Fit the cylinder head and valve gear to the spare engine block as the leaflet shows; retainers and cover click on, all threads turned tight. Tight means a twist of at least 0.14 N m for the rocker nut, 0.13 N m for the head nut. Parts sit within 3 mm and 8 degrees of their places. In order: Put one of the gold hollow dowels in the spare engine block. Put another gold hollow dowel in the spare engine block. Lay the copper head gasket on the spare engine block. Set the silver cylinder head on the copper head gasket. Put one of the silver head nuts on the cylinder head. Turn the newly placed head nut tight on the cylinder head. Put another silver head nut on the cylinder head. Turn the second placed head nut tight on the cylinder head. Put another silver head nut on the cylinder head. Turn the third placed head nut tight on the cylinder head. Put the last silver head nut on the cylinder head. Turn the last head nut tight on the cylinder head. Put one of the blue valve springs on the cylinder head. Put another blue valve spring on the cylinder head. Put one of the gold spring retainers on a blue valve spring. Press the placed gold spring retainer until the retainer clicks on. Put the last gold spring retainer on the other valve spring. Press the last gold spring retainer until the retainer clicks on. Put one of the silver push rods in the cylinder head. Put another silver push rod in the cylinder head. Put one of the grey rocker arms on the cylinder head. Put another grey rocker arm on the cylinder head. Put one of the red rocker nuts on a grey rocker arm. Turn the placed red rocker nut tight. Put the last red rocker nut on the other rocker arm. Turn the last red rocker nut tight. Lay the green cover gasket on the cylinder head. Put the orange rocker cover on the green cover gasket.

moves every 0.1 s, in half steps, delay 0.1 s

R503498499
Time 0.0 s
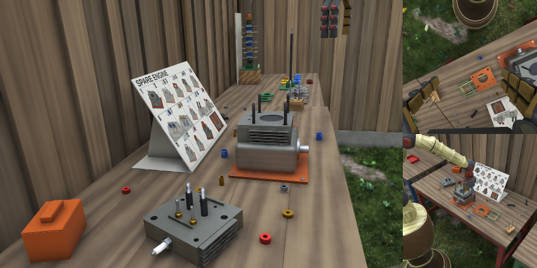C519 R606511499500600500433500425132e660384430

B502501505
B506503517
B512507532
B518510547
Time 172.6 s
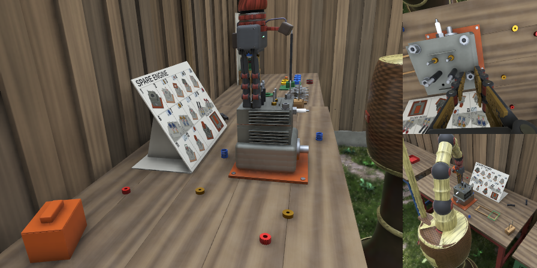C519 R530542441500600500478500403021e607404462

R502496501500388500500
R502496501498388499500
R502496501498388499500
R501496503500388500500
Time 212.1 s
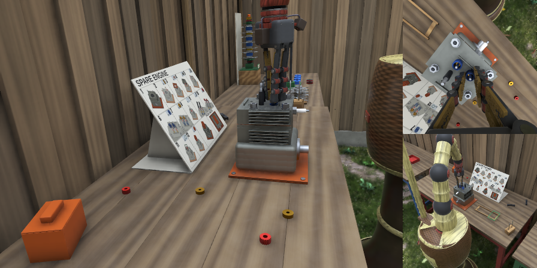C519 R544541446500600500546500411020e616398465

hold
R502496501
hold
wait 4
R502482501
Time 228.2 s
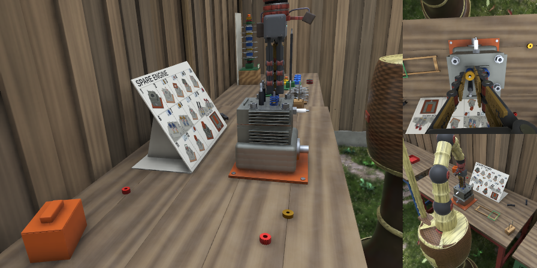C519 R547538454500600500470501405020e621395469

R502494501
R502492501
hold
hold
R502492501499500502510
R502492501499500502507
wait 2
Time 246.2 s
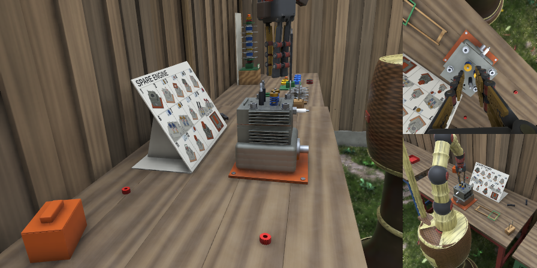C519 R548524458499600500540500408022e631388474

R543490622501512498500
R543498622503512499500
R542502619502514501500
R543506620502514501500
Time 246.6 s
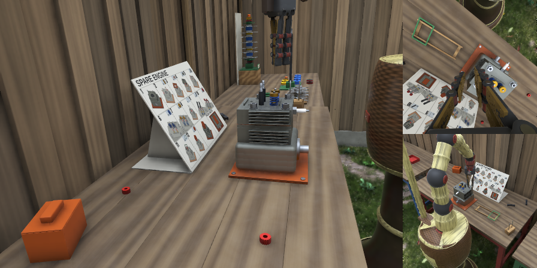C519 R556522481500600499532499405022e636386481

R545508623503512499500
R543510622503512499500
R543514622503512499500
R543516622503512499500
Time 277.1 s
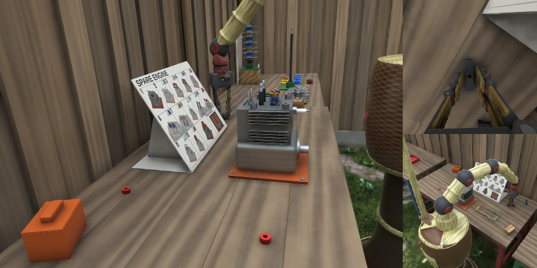C519 R518588573500600500404501473030e587449532

hold
R503496499499500502479
R501496498
hold
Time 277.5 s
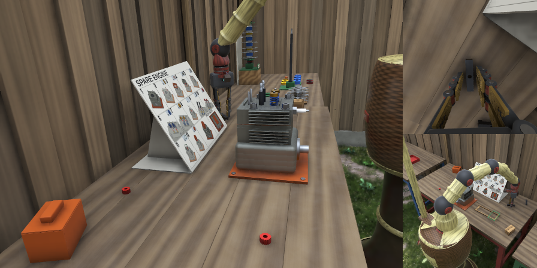C519 R518588573500600500404500473030e587449532

hold
R503496499
hold
hold
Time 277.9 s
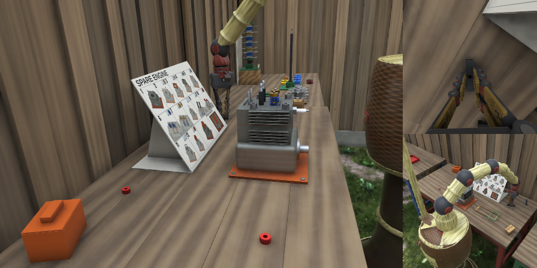C519 R518588573500600500404500473016e587449532

hold
hold
hold
R501484498
R502468494500498500500
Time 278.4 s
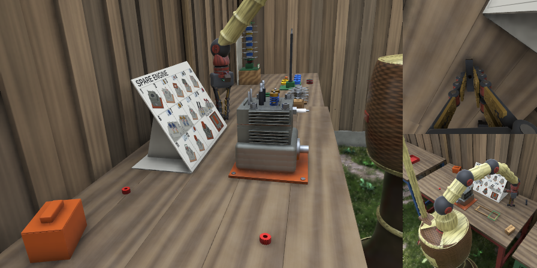C519 R518588573500600500404500473015e587449532

R505444474500490500500
R512430449501484498500
R515422424501478498500
R520422405499474497500
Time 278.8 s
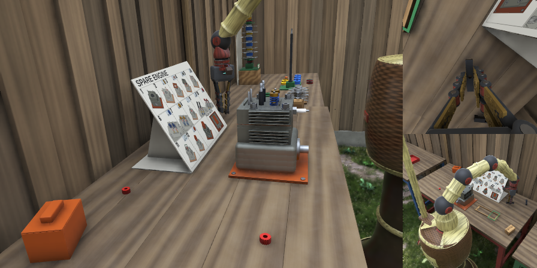C519 R519578568499600500406500467015e589440528

R519426396498474499500
R520430392498474499500
R521434390498474499500
R523436389499474497500
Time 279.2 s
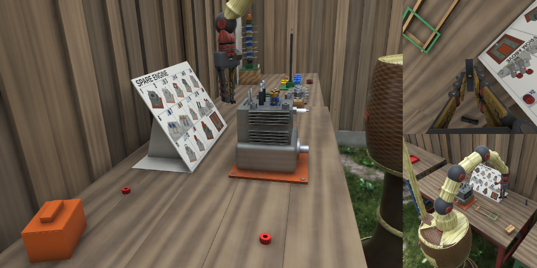C519 R523561543499600501415500447015e597419511

R523440389499474497500
R521440389498474499500
R521442389498474499500
R523442389498472499500
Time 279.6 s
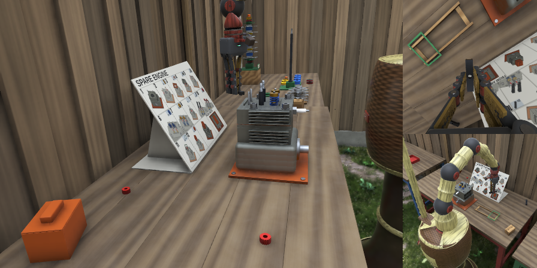C519 R527550522499600501425500434015e602409500

R523442389496472499500
R521444389496474499500
R522446387499474497500
R522448387499474497500
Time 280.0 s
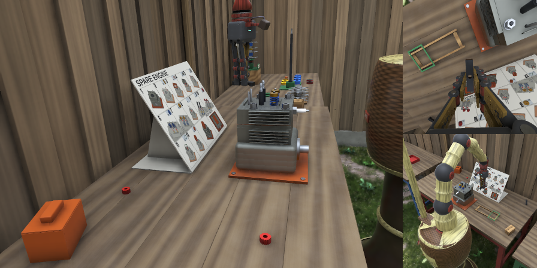C519 R532537495499600501442500419015e613398485

R523448385498474499500
R522450387498474499500
R522458393498474499500
R520470405498478499500
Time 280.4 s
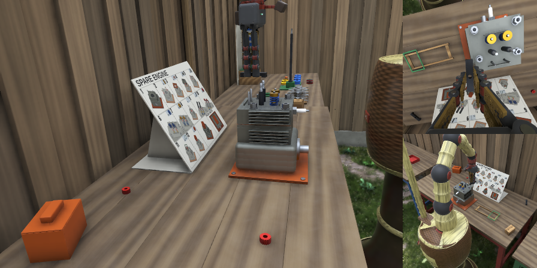C519 R537528473500600501457501410015e619393477

R514488433498484499500
R509504458498490499500
R504512482
R501510496498498499500
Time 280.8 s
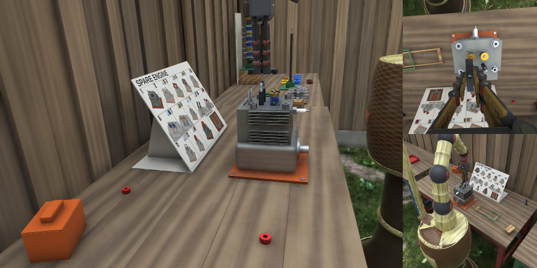C519 R540525457500600501468501405015e622392471

R502502501
hold
hold
hold
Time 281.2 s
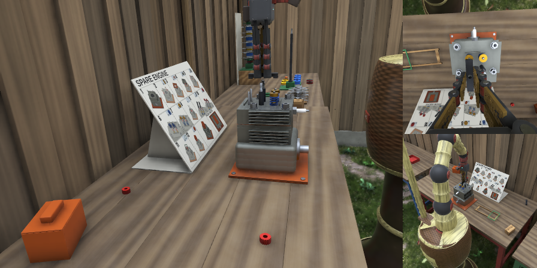C519 R539527457501600500469500405015e621393471

hold
R502498505
hold
hold
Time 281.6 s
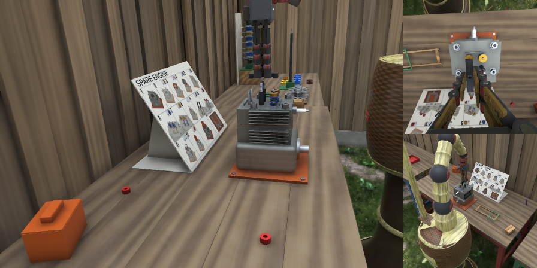C519 R539527457500600500469500405015e621393471

hold
R503496499
R501498498
R500502500
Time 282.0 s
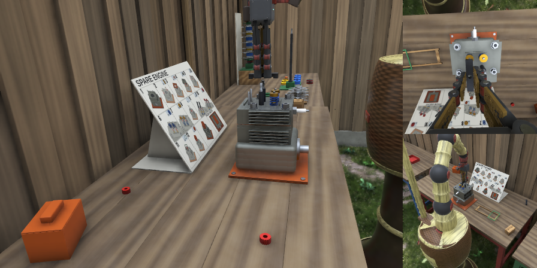C519 R539527457500600500469500405015e621393471

R501508503
R503510503
R504510501499500502500
R504514501
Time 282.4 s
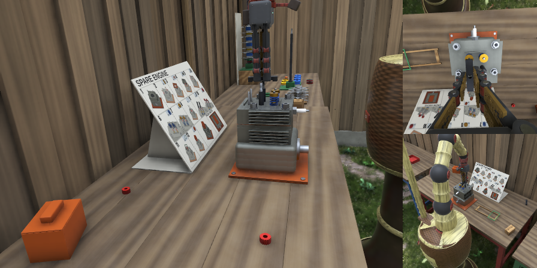C519 R539530457500600500469500405015e620394471

R504518501
R502520501
R502516501
R504508501
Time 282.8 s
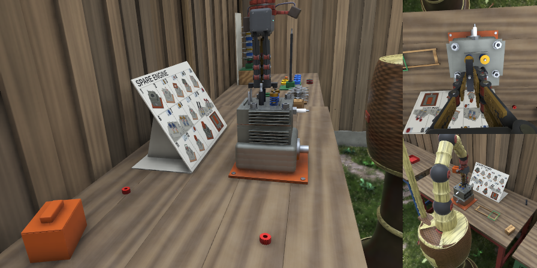C519 R539534457500600500469500405015e618395470

hold
hold
hold
R502496501500500500510
R502496501500500500506
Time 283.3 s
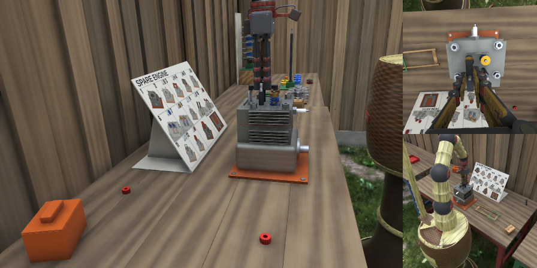C519 R539535457500600500469500405015e617396470

hold
hold
hold
hold
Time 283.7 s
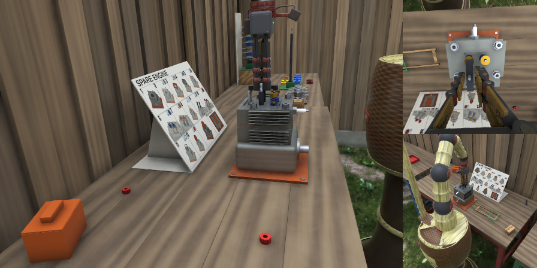C519 R539535457500600500469500405025e617396470

hold
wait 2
R502486501
R502472501
R502454501
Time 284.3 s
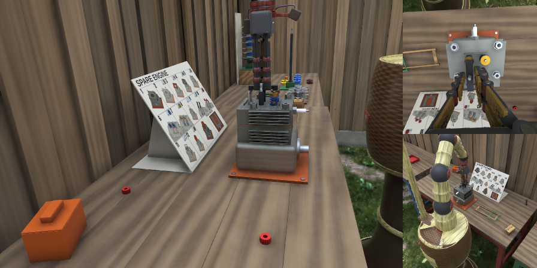C519 R539535457500600500469500405021e617396470

R504444501
R503450503
R503466503
R502482501
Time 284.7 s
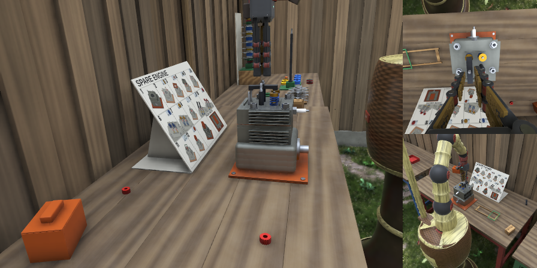C519 R539524457499600500469500405021e623391471

hold
hold
hold
hold
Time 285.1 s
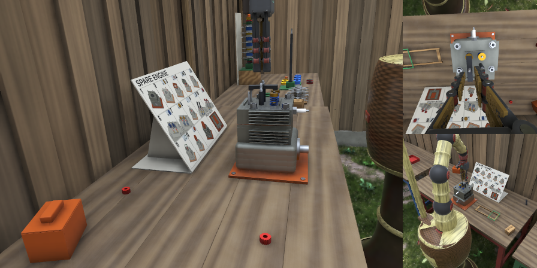C519 R539523457500600500469500405021e623391471

B506501500
B515502500
B523502500
B529503500
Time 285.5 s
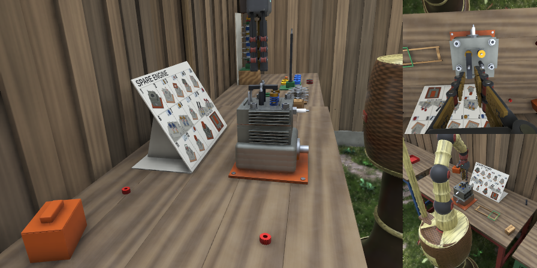C519 R534523458500600500469500405021e617391472

B530504500
B526503500
B519502500
hold
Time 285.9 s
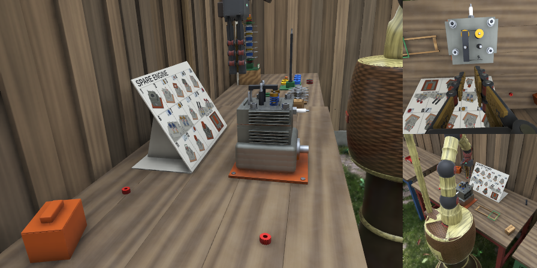C519 R522523460500600500469500405021e607391474

hold
hold
hold
hold
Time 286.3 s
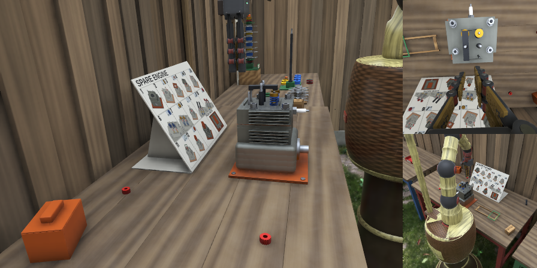C519 R523522460500600500469500405021e607391475

R499502515500498500509
R506504530
R513510558500496500500
R517518583500494500500
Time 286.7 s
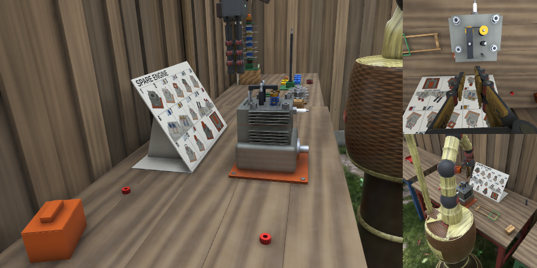C519 R523524464500600500470500404024e606391476

R515526604500492500500
R515530616500490500500
R514532620500490500500
R511532621502492501500
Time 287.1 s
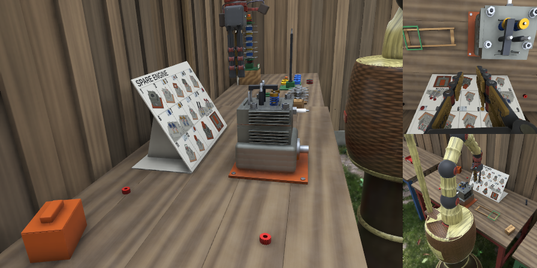C519 R526530487500600499477499403030e605392484

R502532622502490501500
R493532623502490501500
R485532622502490501500
R480534620502490501500
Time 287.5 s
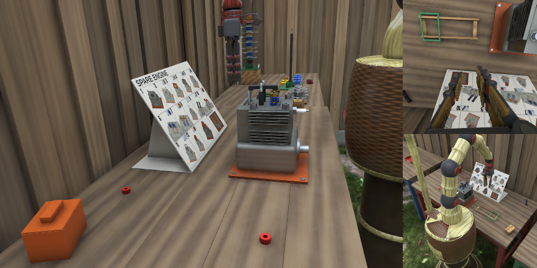C519 R524539517500600499484499401030e599398498

R475534621502490501500
R471532619504490501500
R468532618504490501500
R464534617502490501500
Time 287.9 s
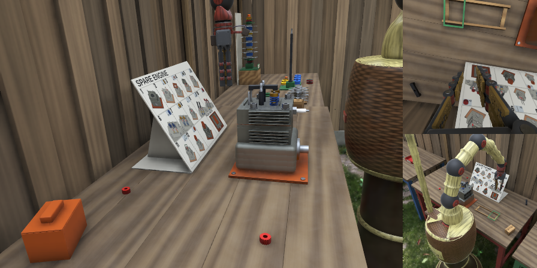C519 R519546539500600499491499400030e592405509

R462534616502492501500
R458532616503490503500
R456534614503490503500
R456536614502490501500
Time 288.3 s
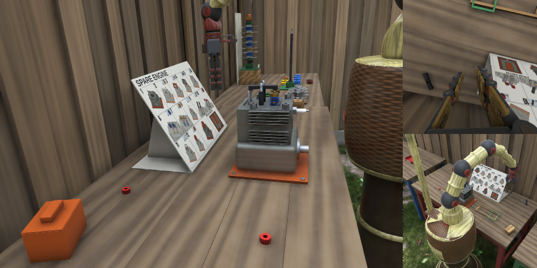C519 R509555567500600499499499400030e582422527

R457540612502490501500
R456542609502490501500
R457548606503490503500
R459554602503492503500
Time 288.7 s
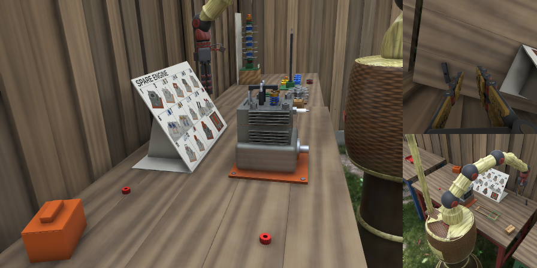C519 R500563589501600498505498400030e576437537

R466562588504492501500
R473564569504492501500
R481556540503494503500
R490540516503496503500
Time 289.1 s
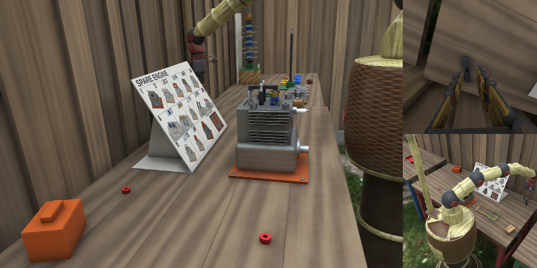C519 R494577607501600499511499401030e571462548

R497522501
R501512496
hold
R501500498500500500500
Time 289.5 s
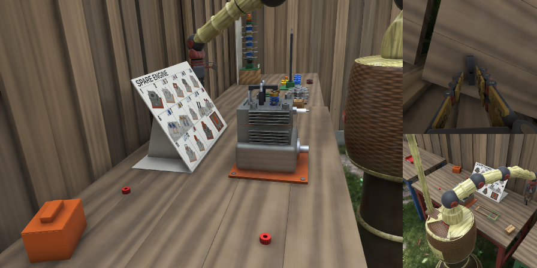C519 R493583608500600500512500401030e570470550

hold
R501496496
hold
hold
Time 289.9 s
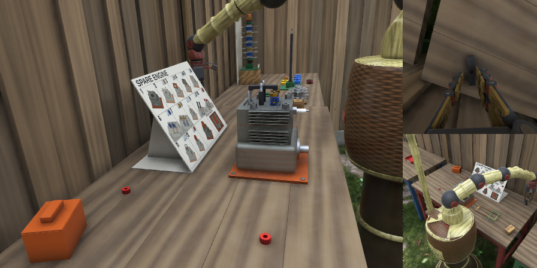C519 R492583608500600499512499401030e570471550

R502494494
R503494492
R503494492
hold
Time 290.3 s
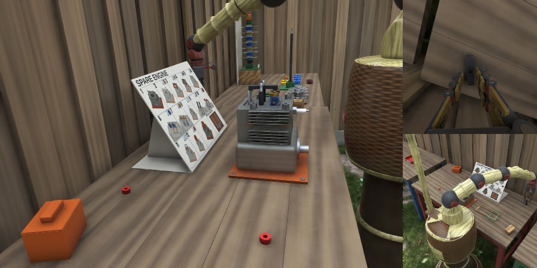C519 R492583607500600500512500401030e570470549

hold
hold
R508506496500498500500
R514514497
R511520498500498500500
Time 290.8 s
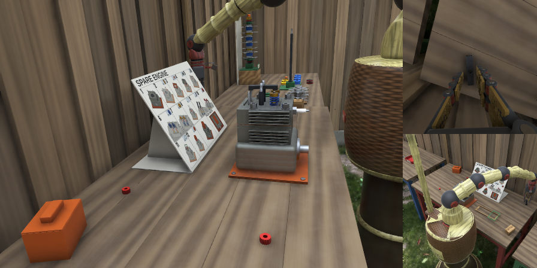C519 R493584607500600499513499401030e570470550

R505516498
R503510497
hold
hold
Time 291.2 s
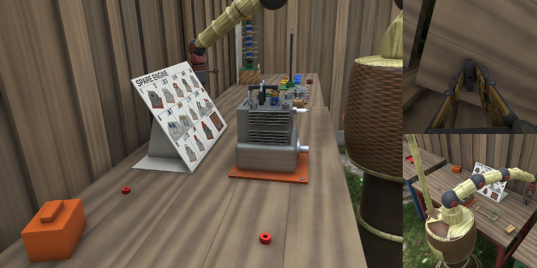C519 R494588607500600499514499401030e570473550

R501496496502500501479
R501496496
hold
hold
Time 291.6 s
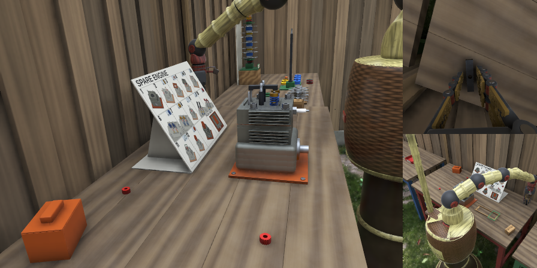C519 R494588607500600500514500401030e570472550

hold
hold
hold
R503494497
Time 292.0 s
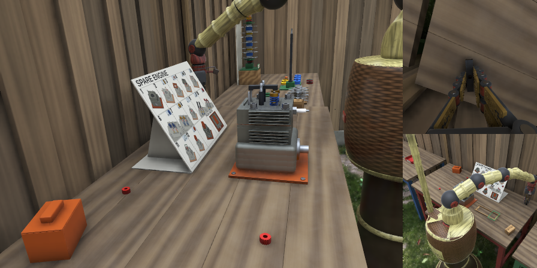C519 R494588607500600500514500401016e570472550

hold
R503494497500500500494
hold
hold
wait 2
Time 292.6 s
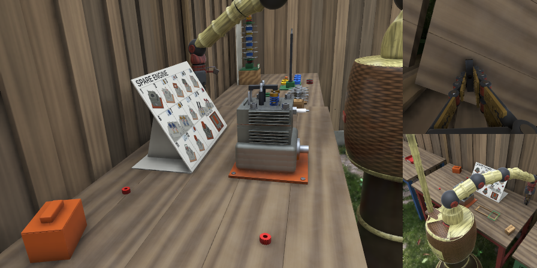C519 R494588607500600500514500401015e570472550

hold
hold
hold
R501496498
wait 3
R503482497
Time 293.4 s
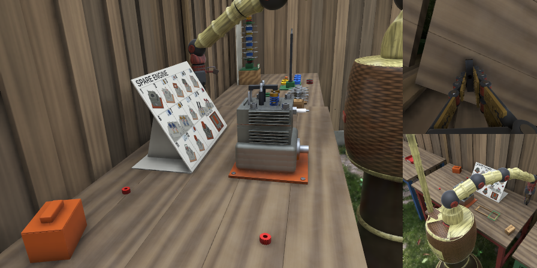C519 R494588607500600500514500401015e570472550

R505464491
R515442471500504500500
R526432446500506500500
R534428423500508500500
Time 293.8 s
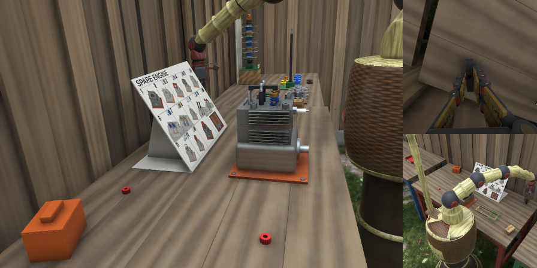C519 R495582605500600500513500401015e571464548

R541432406498508499500
R546440398499508497500
R548446392499508497500
R549448388497510497500
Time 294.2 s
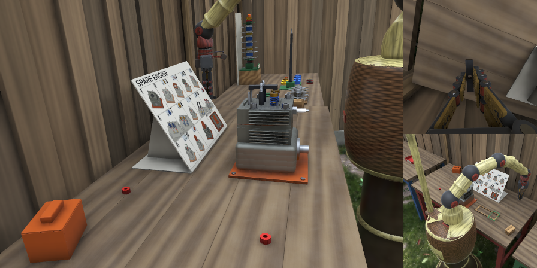C519 R503568587499600501507501400015e576438538

R550450386497510497500
R551452384498510499500
R551454384498508499500
R551454384499508497500
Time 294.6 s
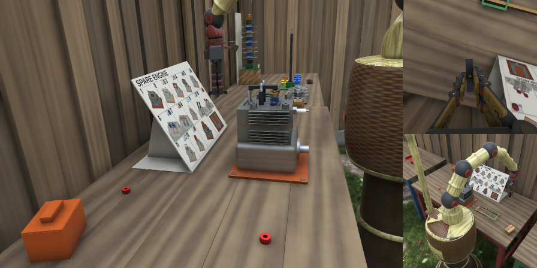C519 R514558563499600501499501400015e584419524

R548456386499510497500
R544456384497510497500
R544456384496510499500
R541454383498510499500
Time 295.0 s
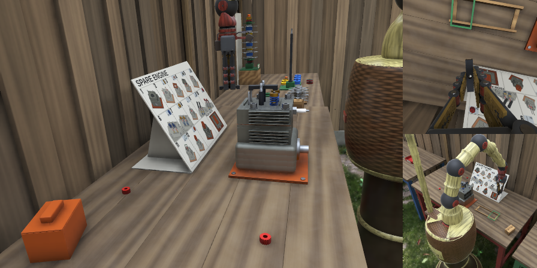C519 R524549538500600501493501400015e594405509

R539454382498508499500
R535456381499508497500
R531456381497510497500
R524456381496510499500
